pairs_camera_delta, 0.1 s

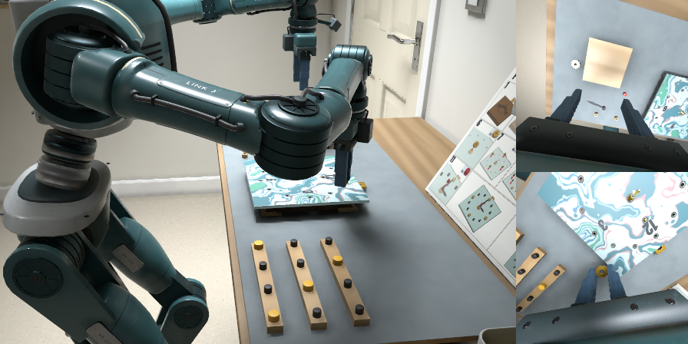R 156 9 960, 1 91 42, 39 -39 84, 20. L 105 -226 1295, 0 91 42, 12 42 -90, 70. Base. Camera 498, 0 -91 -41

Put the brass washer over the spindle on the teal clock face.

R: position x=-31 y=-25 z=+44 rotation rx=+0.0 ry=-12.8 rz=-5.8 grip=-5 | base forward=+0 left=+0 turn_left=+0.0
